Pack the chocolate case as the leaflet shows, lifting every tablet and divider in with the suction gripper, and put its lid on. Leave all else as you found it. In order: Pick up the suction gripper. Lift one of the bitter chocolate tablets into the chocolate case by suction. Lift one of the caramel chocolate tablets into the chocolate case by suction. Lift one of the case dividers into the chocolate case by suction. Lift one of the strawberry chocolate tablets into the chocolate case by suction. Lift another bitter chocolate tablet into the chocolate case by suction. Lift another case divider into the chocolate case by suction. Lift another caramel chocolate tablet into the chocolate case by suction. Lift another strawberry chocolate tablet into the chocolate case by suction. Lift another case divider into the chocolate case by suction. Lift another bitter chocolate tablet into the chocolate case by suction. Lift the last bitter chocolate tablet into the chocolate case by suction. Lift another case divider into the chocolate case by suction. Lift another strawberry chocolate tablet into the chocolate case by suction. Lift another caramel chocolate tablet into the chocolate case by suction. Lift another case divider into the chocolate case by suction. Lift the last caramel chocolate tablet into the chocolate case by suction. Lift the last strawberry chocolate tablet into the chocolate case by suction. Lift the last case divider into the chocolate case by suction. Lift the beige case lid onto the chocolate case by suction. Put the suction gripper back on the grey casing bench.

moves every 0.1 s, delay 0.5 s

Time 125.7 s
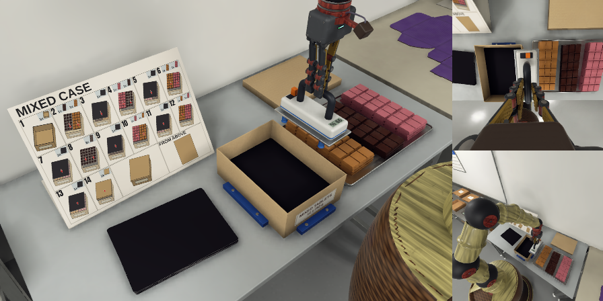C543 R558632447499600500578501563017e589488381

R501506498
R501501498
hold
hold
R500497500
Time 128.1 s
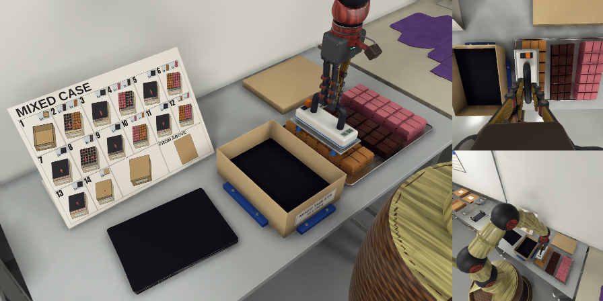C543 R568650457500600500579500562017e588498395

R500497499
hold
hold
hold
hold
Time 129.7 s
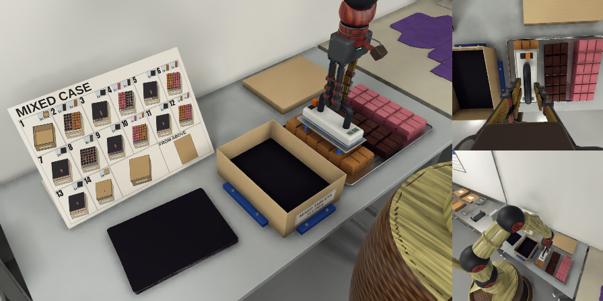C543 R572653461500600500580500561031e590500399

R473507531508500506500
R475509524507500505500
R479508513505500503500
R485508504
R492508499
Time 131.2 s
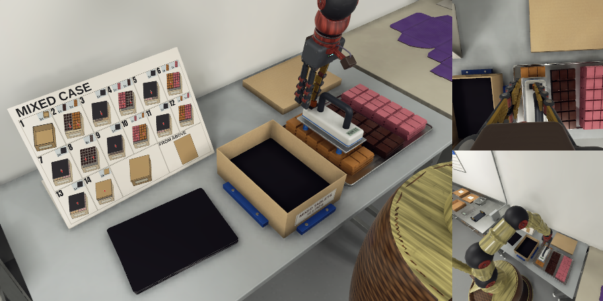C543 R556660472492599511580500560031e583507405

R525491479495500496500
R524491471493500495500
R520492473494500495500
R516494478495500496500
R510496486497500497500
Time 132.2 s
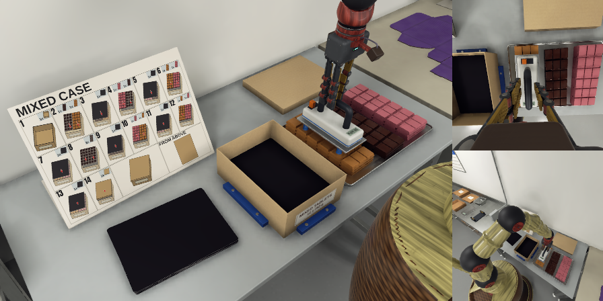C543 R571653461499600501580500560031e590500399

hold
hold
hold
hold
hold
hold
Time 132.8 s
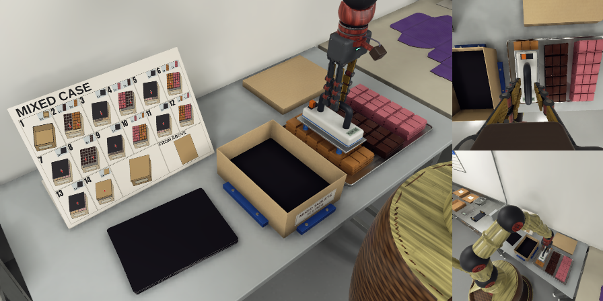C543 R572653461500600500580500560031e589500400

hold
R500496499
R500488499
R500476498
R497458496
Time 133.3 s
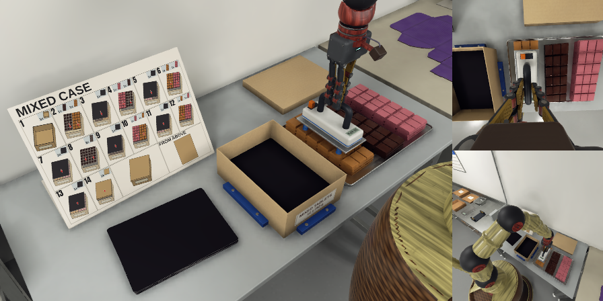C543 R572653461500600500580500560018e589500400

R491446490
R478451480
R466465469
R459482461501500500500
R456490459501500501500
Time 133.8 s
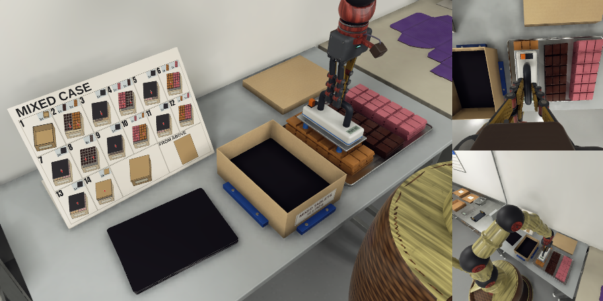C543 R572648460500600499580500560017e591496395

R457495457501500502500
R457496457501500502500
R458495457501500502500
R458496457501500502500
R460496459501500502500
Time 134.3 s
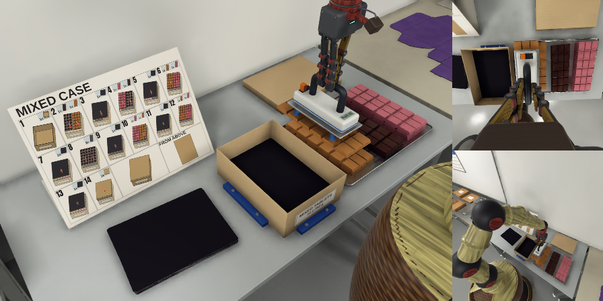C543 R558632447500600501580499560017e588487378

R464496463501500502500
R473495471501500502500
R483496480501500502500
R492497490
hold
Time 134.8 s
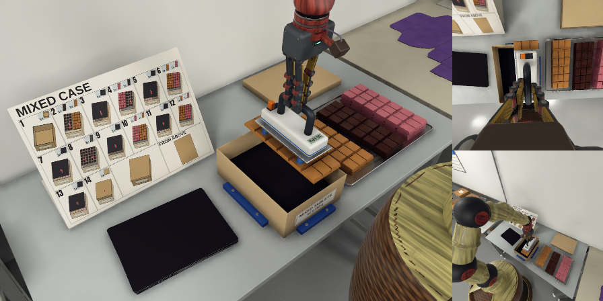C543 R536631426498600504580499560017e583485367

hold
hold
hold
hold
hold
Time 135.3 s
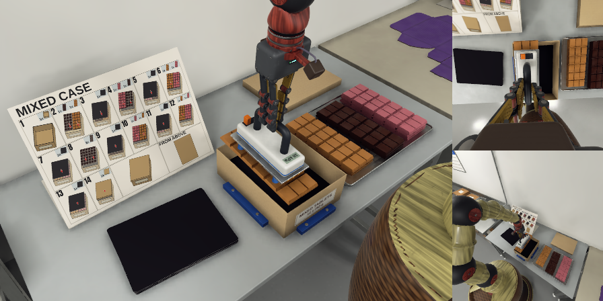C543 R525631415496600506580499560017e581485363

hold
hold
R503497501
hold
hold
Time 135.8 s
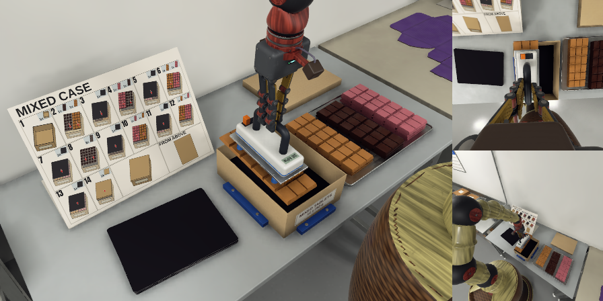C543 R525631415496600506580500560017e581485363

hold
R502500499
R502504499
R502507498
R501506497
R501504495
R502502493499500500500
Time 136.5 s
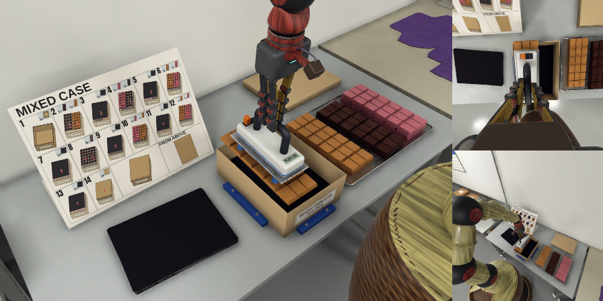C543 R526631415496600506580500560017e581485364

R501504496498500499500
R500509501497500499500
R499518504496500498500
R499524505496500497500
R500525504
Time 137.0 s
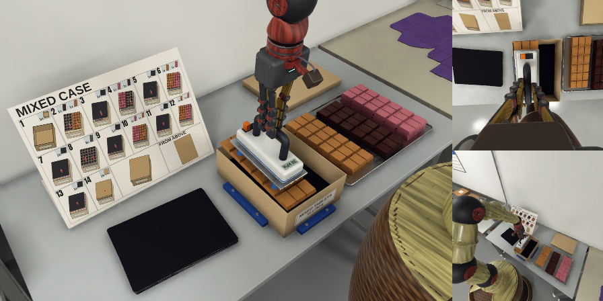C543 R525636414496600506580500560017e579486365

R500521503499500499500
R501513501
R502507500
R502501500500500500500
hold
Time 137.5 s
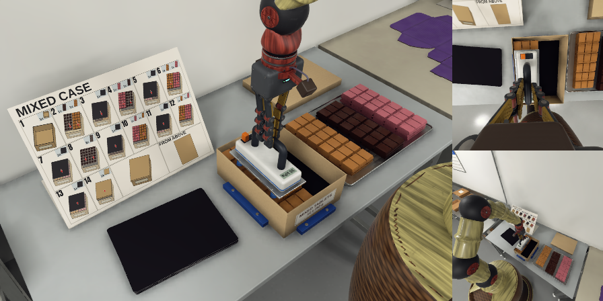C543 R524645415500600500580500560017e570493373

hold
R501497500
hold
hold
hold
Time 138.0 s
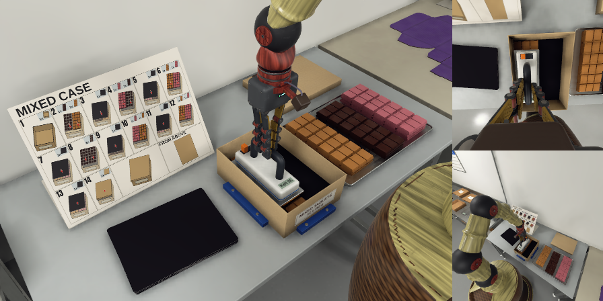C543 R524651415500600500580500560017e568495376

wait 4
R502496500500500500515
R502498500
hold
hold
R501499499
hold
hold
R496502508
R486508521
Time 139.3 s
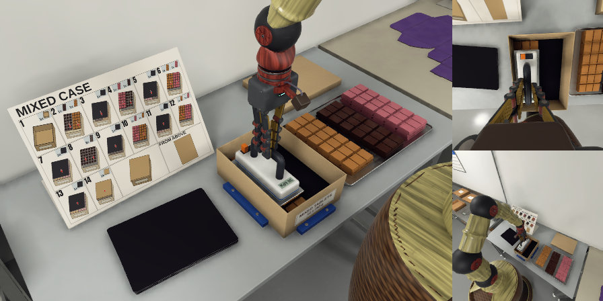C543 R524651415500600500580500560024e568495376

R478513532
R475517535
R479516531
R486512523
R496505515
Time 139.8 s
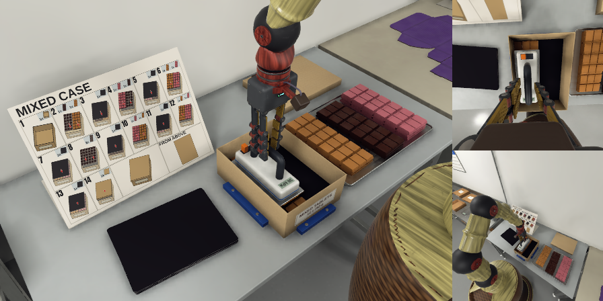C543 R523652416500600500580500560032e567496377

R504501509
R508499505
R508499505
R504498502
R499498498
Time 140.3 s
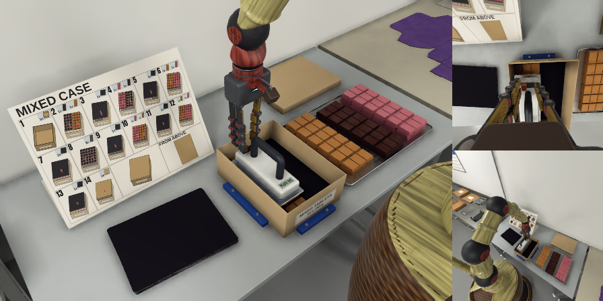C543 R512660431501600499580500560032e557506388

R498495490
R501492483
R511486474
R522481466
R527480464
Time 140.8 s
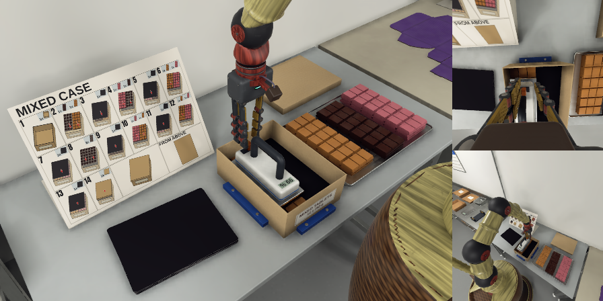C543 R514661435500600500580500560032e558507390

R526482467
R517488478
R508494491
hold
hold
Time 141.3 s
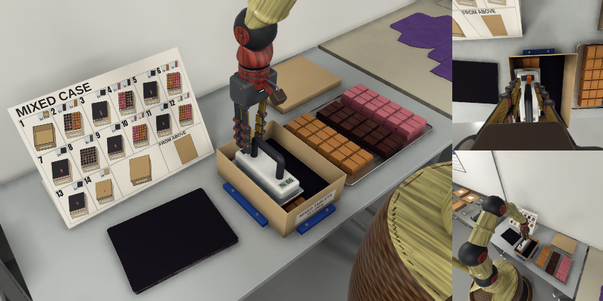C543 R518655423500600500580500560032e564499380

hold
R502498499500500500477
hold
hold
hold
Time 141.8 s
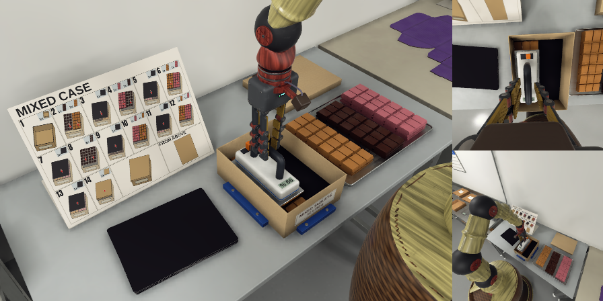C543 R524651415500600500580500560032e568495376

hold
hold
hold
hold
hold
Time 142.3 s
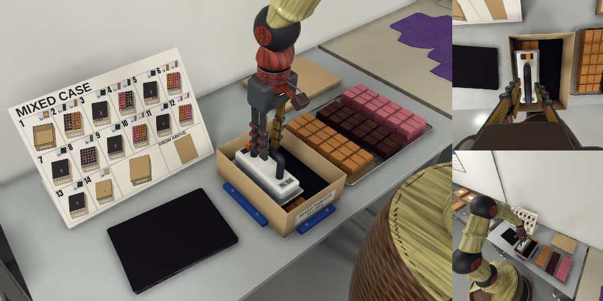C543 R524651415500600500580500560032e567496376

hold
R502496499
R502487499
R503476502
R510464511
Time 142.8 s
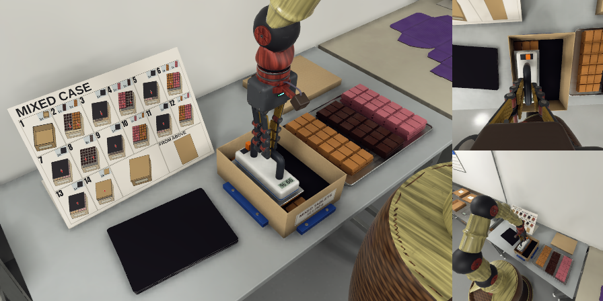C543 R524652416500600500580500560017e567496376

R521460521
R531467532
R537480539
R540492543
R540496544
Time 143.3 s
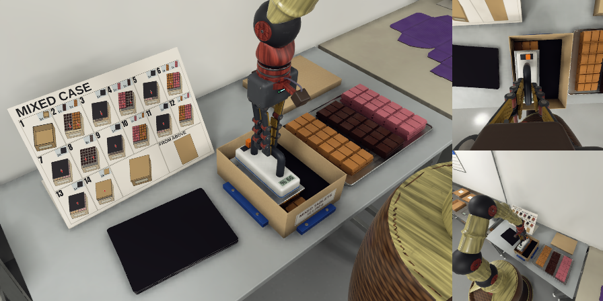C543 R524646416500600500580500560017e572492373

R541498543
R542498542
R543498542
R544499541
R544501540
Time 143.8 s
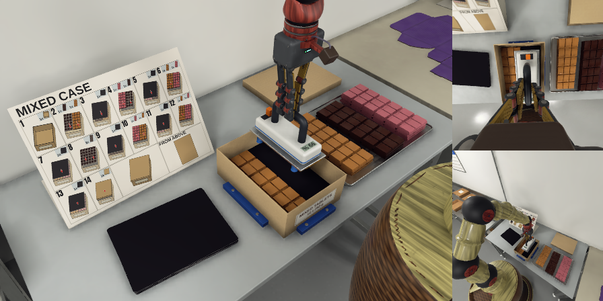C543 R540636433499600499580501560017e582489377

R545503539
R546504538
R547505536
R547507534
R548509531
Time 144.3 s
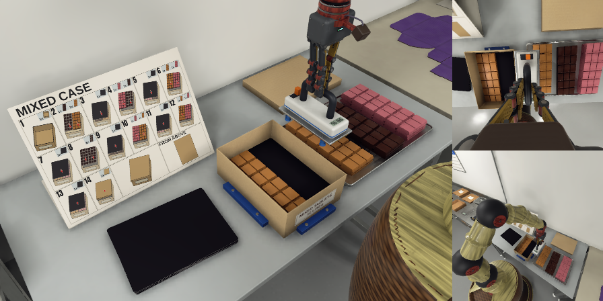C543 R561636455500600499580501560017e589492388

R549511530
R549512528
R546513524
R542512520
R532509514
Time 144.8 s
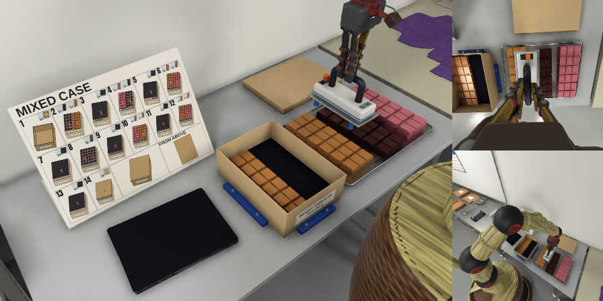C543 R581639472500600499580501560017e595496398

R521505509
R510502503
R503500500
hold
hold
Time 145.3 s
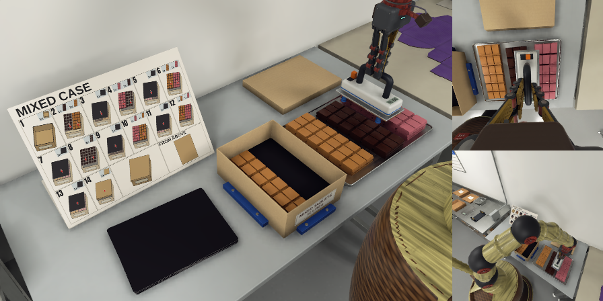C543 R606647486500600499580501560017e607505411

hold
hold
hold
R499496498
R498496497
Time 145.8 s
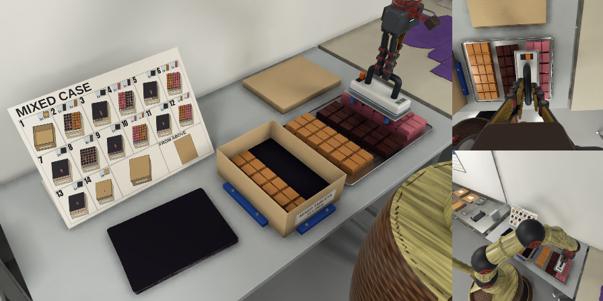C543 R610649488500600500580500560017e608506413

hold
hold
hold
R508497504
R516498510500499500500
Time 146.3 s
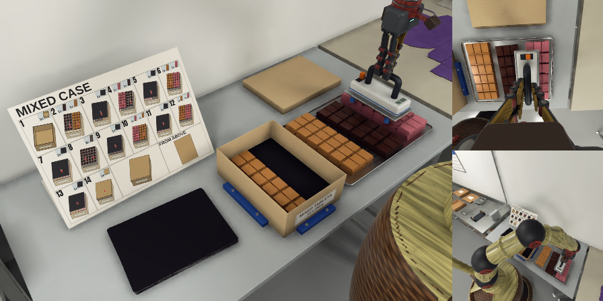C543 R610649488500600500580500560017e608506413

R522501514
R520504513501499500500
R513506508501499500500
R504506502
R499503498
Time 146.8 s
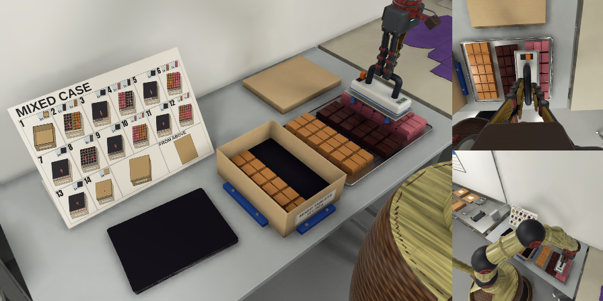C543 R613649490500600500580500560017e610507414

hold
hold
hold
hold
R500499499500500500515
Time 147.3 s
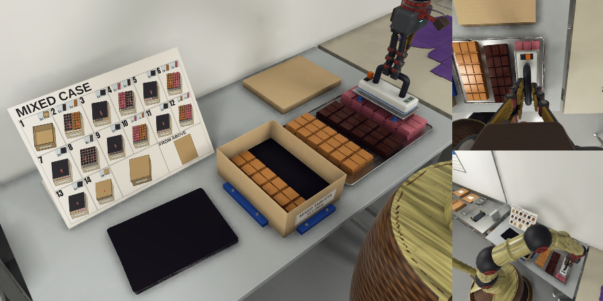C543 R618653494500600500579500561017e612511417

hold
hold
hold
hold
R500499498
